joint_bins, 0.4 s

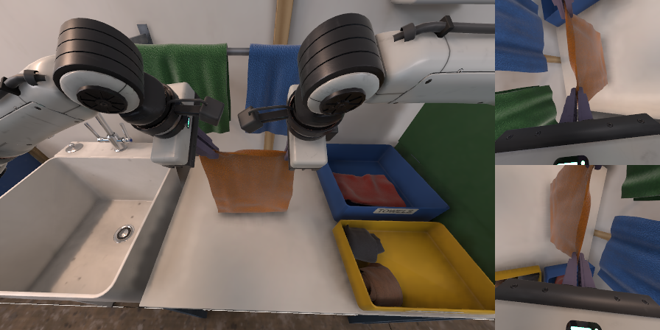R joints 109 30 -88 123 78 -97 3, 452 -103 1093, 52 -9 -85, 85 -2 53, 4. L joints 85 37 -64 126 70 -97 -12, 459 85 1093, 51 -20 -84, -85 2 -53, 4. Torso joints 387. Base. Head 0 45. Camera 151 0 1358, 71 0 -71, 0 -100 0

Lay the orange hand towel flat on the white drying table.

114 128 129 134 151 128 135 0 114 130 127 135 150 124 140 6 128 128 128 128 128 128
